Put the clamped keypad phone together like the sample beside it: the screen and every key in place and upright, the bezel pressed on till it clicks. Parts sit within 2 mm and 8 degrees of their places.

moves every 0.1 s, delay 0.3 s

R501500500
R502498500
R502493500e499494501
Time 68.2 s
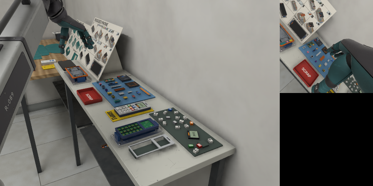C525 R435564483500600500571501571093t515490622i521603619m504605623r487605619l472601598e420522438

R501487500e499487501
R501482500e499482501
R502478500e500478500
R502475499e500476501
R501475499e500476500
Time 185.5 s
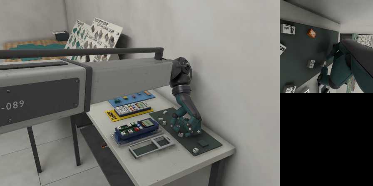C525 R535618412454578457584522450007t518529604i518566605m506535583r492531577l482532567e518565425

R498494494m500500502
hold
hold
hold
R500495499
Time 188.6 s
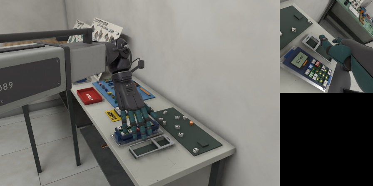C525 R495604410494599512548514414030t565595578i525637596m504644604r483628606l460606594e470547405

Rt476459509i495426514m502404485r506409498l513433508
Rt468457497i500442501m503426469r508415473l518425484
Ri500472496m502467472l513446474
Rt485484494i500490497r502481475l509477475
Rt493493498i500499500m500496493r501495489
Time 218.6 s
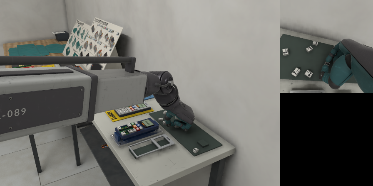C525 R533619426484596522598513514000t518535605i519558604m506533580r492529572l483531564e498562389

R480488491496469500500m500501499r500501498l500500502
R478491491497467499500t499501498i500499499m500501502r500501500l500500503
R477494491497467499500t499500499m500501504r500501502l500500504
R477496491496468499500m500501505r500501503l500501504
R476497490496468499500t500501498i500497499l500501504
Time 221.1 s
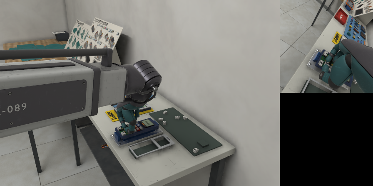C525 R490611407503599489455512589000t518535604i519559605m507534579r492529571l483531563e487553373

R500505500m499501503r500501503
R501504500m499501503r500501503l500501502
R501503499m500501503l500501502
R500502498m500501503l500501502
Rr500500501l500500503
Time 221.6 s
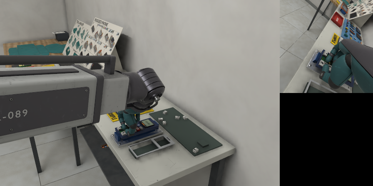C525 R490612407499600495457504590000t518536604i519559604m506535584r492531576l482532567e489556369

R501501499l500500501
Rt500499501l500500501
Rl500500501
hold
R501499500t500498501
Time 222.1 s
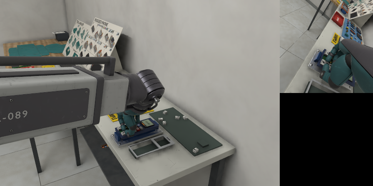C525 R490613407499600495457504590000t517537603i519560604m506536587r491531578l482532570e489556369

R501497500
R501497501500500503500
R501498501499501507500t500501500
R502499501498501510500t500501500
R502500502498501511500
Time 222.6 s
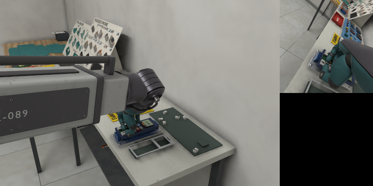C525 R490612407499600495456504590000t517535604i519560604m506536587r491531578l482532571e489556369

R502501502499501508500
hold
R501502500
R501504500
R501504500
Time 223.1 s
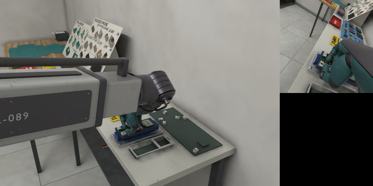C525 R490612407483598493458499591000t517536604i519560604m506536587r491531578l482532571e495558371

R502503499
Rt500499501
R502502500
Rt500498502
Rt499497502
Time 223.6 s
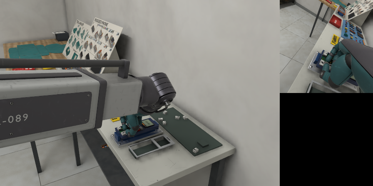C525 R490613407483598493458499591000t518538603i519560604m506536587r491531578l482532571e496559371

hold
Rt499492503i499503501
Rt499491503
Rt499491503
Ri500502500
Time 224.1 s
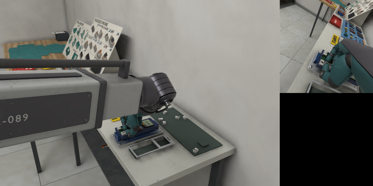C525 R490613407483598493458499591000t518537603i519560604m506536587r491531578l482532571e496559371

R501498501t500501500
R503493502t500503499
R507491505500504501500
R512491510499510501500t500502499
R515493514499518500500
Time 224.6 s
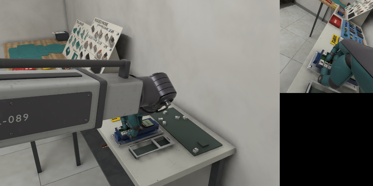C525 R491613407483598493458499591006t517529605i518564605m506536587r491531578l482532571e496559371

R516496515499526500500
R517498514499531501500
R517498515500532501500
R517499515500532500500
R517500515500532500500
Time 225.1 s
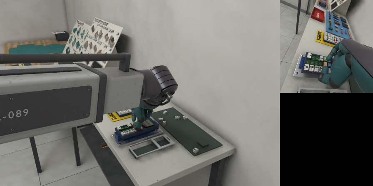C525 R497609414480598497489501599003t517532604i518564605m506536587r491531578l482532571e497555372

R517501515500532500500
R517501515500532501500
R517501515500532501500
R516502515500532500500
R516504515500532500500
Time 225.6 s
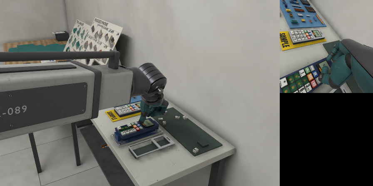C525 R507609423479598508548503587003t517532604i518564605m506536587r491531578l482532571e490555375

R516505515500532501500
R516507515500531501500
R515510514501529500500
R512513511501525500500
R507516507500519500500
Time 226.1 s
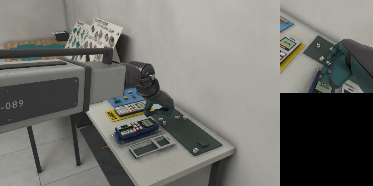C525 R515611432484597519590506544003t517532604i518564605m506536587r491531578l482532571e485556386

R504513503500512500500
R502506501
hold
hold
R501504503499501500500t500498500i499502500
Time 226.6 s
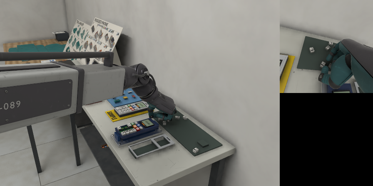C525 R520617436491597524599507510003t517532604i518564605m506536587r491531578l482532571e483562398

R500508506
R500508505
R501506502
R501503500
R501501499
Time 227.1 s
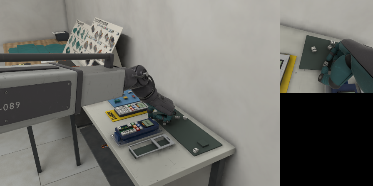C525 R520620438492597523599507509005t517530604i518565605m506536587r491531578l482532571e483563400

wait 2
Rt500502500i500499500
Rt500505500i500495500
R501500500
Ri501495499
Rt500502500
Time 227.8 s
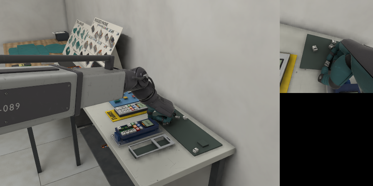C525 R520621438492597523599506509005t517531604i518565605m506536587r491531578l482532571e483565400

Rt501504497i502493496m500500498r500499498l501500499
Rt502511493i503487492m500498496r500499496l502499496
Rt502515490i503484489m500498496
Rt501513492i500489493m500498496r500499496l502499496
Rt501513493i497492496m500498496r500499496l502499496
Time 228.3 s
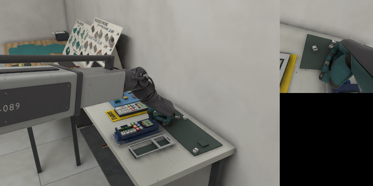C525 R520621438492597523599507509000t518534604i519559604m506536586r492531578l482532570e483565400

R501500500t502509494i498497500m500498496r500499496l501499496
R501497500t502507495i498499502m501499496r500499496l501499496
R500493499500501500500t501505495i499501502m501499496r500499496l501500496
R495483496499507500500t500504495i500500501m500499496r500499496
R489475492498514501500t499502496i500499500m500500497r500499496l500501499
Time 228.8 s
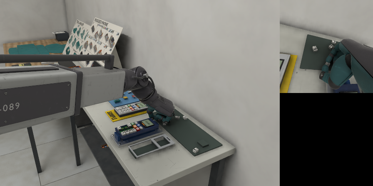C525 R520620438492597523599506509000t518535606i519556602m506533580r492530572l484530563e483565400

R480477487496522502500t499501497m500501499r500500498l500501502
R473483482495529502500t498500498i500498499m500501502r500501500l499501504
R469489480494531503500m500501504r500501502l500501505
R468494479494531504500t499500499m499501505r499501503l500501505
R468497479495532504500m499502505r499501503l500501505
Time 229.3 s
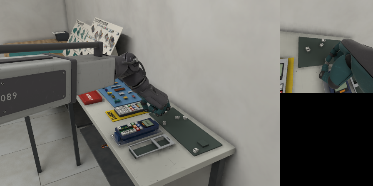C525 R513610433496598521598508482000t519535604i519560604m507533576r492529569l483531560e476556402

R469499479495532505500r499501502
R469501479495530506500m500501502r500500501
R470504479496527506500t500502498r500500499l500500501
R477507484498521505500m500500499r500499498l501500500
R486508490498514504500r500499497l501500499
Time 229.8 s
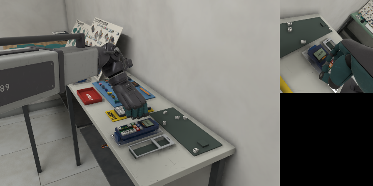C525 R495608421500599514570510429000t518534604i519559604m506535582r491531574l482532566e464552409

R494506495498507503500m500499498
hold
R501500500500501501500
hold
hold
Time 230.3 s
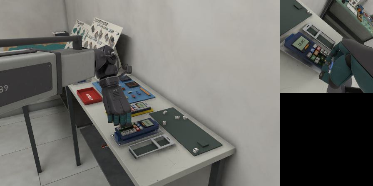C525 R486611415497599511547511412000t518535604i519560604m506534581r491530573l483531565e461553410

R502505499499500500500
R502508499498501500500
R501507500
R501505500
R501502501
